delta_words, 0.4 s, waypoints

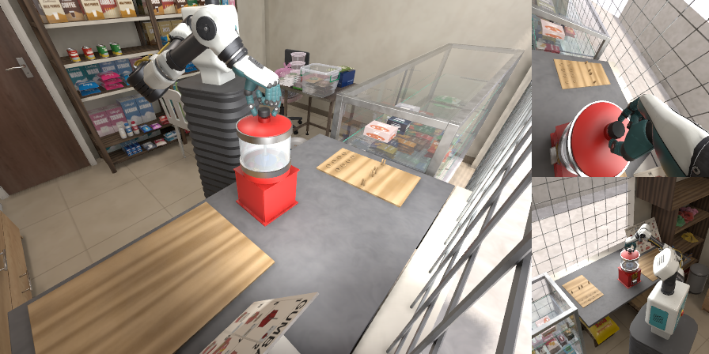R -10 249 608, 1 100 -3, 99 -1 -12, 22, tips 15 21 124, 15 72 126, 6 44 74, -10 40 67, -22 39 59. Base. Camera 584, -2 61 79, 100 3 0

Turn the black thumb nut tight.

R right 0 tipaway 0 close 8t500505500i500493500m500500500r500500500l500499499 B500500500
